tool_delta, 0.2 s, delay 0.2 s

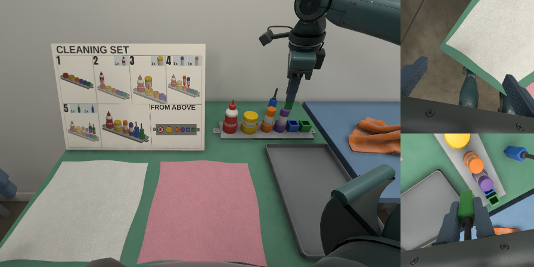R 240 263 451, 10 99 6, 31 -9 95, 19. L -359 271 143, 0 100 0, 91 0 42, 110. Base. Head -25 42. Camera 435, 0 67 74, 100 0 0

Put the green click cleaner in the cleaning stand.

R432554520494498469490 L500500500 B500500500
